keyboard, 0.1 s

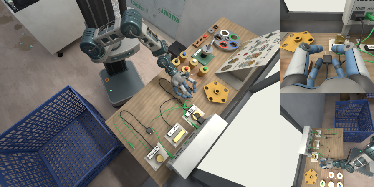R 295 760 319, 63 47 -61, -73 62 -28, 47, tips 0 -31 157, 32 0 157, 0 35 158, -34 0 158. Base. Camera 834, -2 92 39, 100 2 0

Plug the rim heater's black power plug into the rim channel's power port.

> r9 x13 thumb 0 5 -2 index -7 0 -2 middle 0 -4 -2 ring 4 0 -2
